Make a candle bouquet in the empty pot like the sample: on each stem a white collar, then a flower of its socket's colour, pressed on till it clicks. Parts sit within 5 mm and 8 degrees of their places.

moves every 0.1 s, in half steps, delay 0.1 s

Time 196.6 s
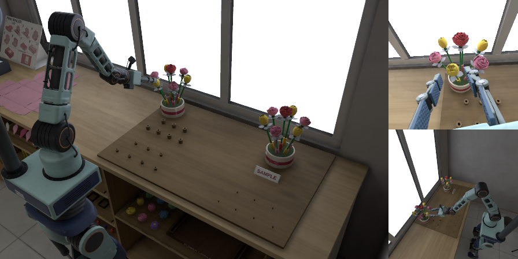C537 R437716638543552574590487457053e393609537

R482468457
R491484477
R497494492
hold
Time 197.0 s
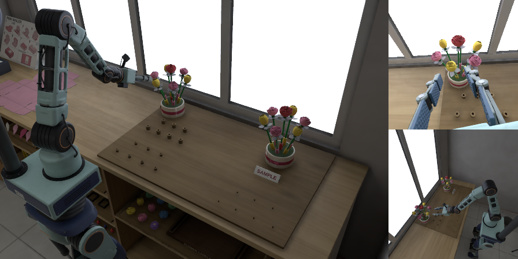C537 R435712632543552574590487458053e390605530

hold
hold
hold
hold
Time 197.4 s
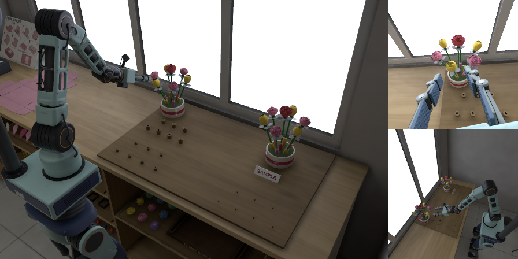C537 R435712632543552574590487457053e390605530

hold
hold
hold
hold
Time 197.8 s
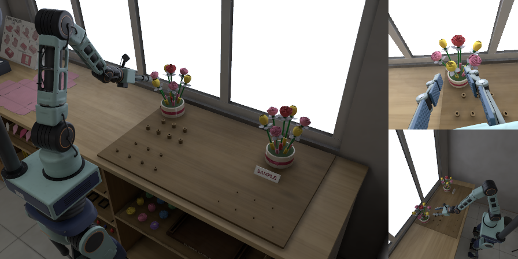C537 R435712632543552574590487457053e390605530

done
